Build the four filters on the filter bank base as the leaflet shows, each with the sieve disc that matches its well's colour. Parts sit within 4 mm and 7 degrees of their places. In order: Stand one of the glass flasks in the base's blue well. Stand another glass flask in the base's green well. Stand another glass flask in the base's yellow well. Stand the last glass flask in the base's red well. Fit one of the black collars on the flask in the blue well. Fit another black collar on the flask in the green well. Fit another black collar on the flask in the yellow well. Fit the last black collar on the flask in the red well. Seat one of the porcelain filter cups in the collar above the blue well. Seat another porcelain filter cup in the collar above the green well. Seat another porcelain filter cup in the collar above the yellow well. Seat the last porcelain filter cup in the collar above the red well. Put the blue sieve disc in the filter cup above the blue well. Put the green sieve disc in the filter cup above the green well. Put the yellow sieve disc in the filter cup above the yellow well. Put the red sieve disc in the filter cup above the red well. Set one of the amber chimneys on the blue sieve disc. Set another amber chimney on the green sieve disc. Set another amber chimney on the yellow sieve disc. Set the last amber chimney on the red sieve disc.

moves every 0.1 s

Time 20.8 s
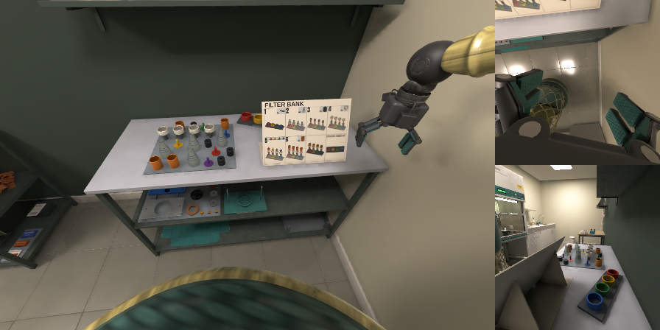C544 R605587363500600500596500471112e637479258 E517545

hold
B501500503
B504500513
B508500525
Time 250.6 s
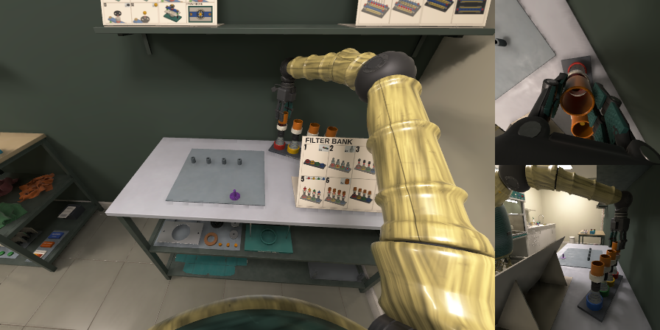C539 R550605481500600500580500560045e583529367 E487540

hold
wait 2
R499501500
R499504499
R499505499
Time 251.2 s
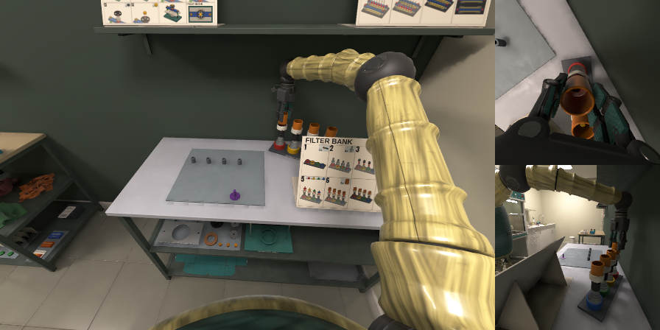C539 R550606481500600500580500560045e583530367 E487540

R500505500
R500505500
R499505499
R499505499
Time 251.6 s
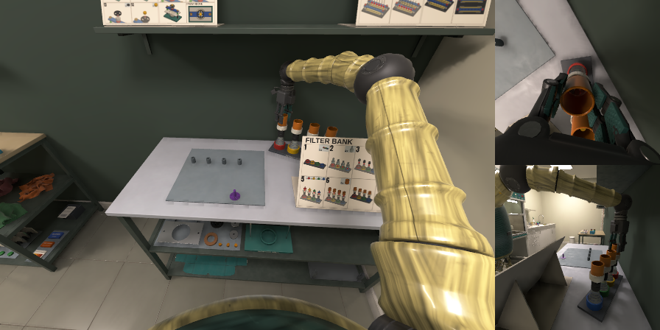C539 R550609481500600500580500560045e583530367 E487540

R500505499
R500505500
R499505500
R499505499
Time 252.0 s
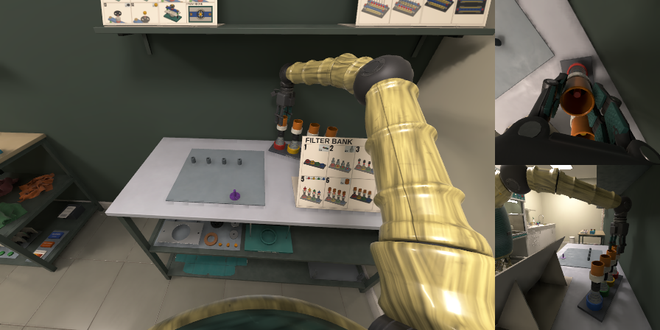C539 R550611481500600500580500560045e583531367 E487540

R499505499
R500505500
hold
R499500500
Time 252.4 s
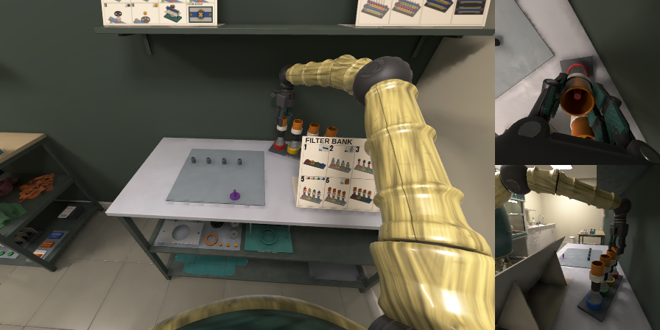C539 R550612481500600500580500560045e583532368 E487540

hold
R500500500
hold
hold
hold
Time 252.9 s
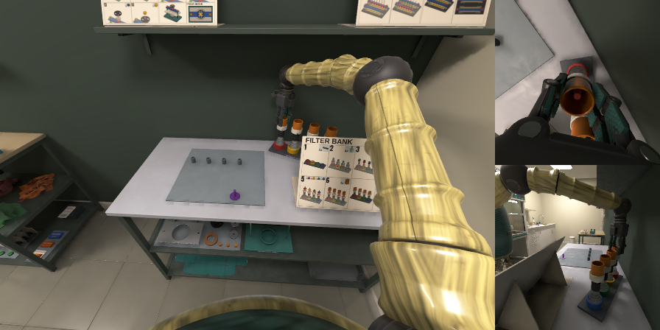C539 R550612481500600500580500560045e583532368 E487540

R499499499500500500540
R499498499500500500540
R499491497500500500540
R499483493500500500529
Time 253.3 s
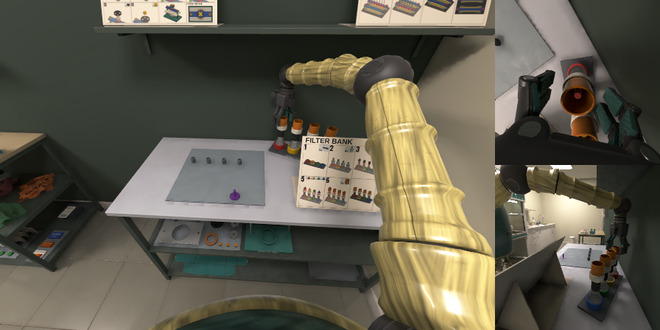C539 R550611481500600500580500560091e583531367 E487540

R497473486
R496468478
R493474466
R492484456e528467474
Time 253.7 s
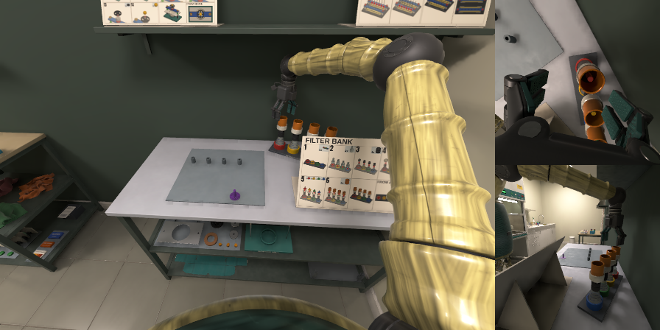C539 R548600471500600500580500560100e589519360 E487540

R492491452e529471474
R492495454e524474475
R493499460e518481480
R494503468e514488486
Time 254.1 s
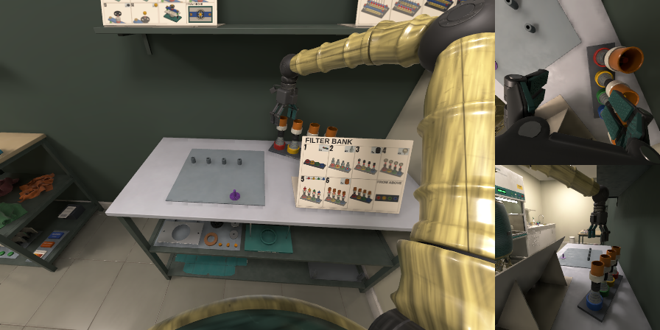C539 R545597452500600501580499560100e599507350 E487540

R496505480
R498506491
R499505497
hold
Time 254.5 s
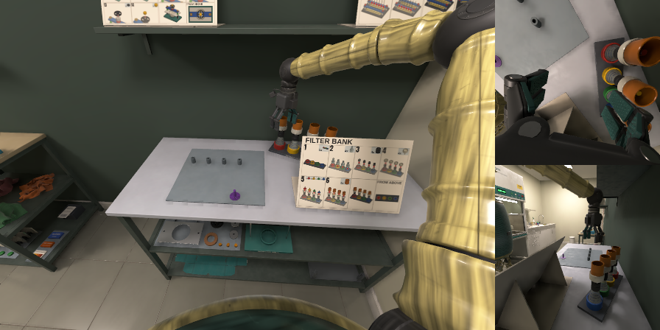C539 R544600447500600500580500560100e602506347 E487540

hold
hold
hold
hold
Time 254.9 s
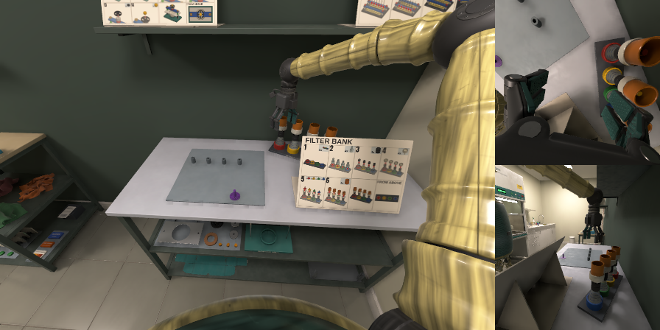C539 R544600447500600500580500560100e602506347 E487540

hold
hold
hold
hold
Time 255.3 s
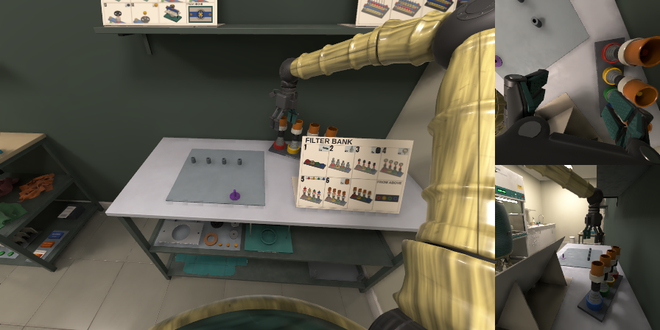C539 R544600447500600500580500560100e602506347 E487540

hold
hold
hold
hold
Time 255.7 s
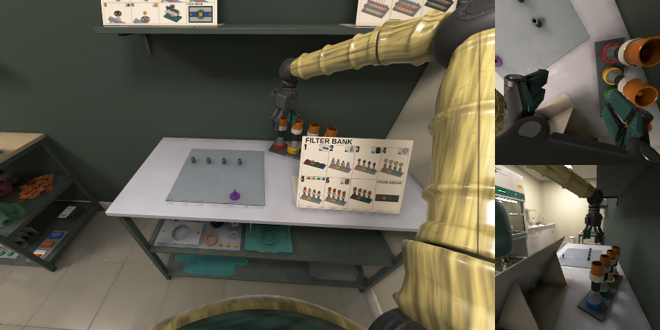C539 R544600447500600500580500560100e602506347 E487540

done
